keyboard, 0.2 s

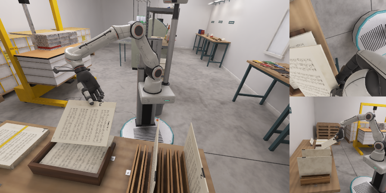R -264 412 590, 54 29 -79, 5 92 38, 0, tips 21 56 176, 28 76 178, 5 74 177, -17 67 171, -39 73 155. Camera 616, 3 51 86, 100 -5 0

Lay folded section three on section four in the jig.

> a3 f21 s10 e1 j2
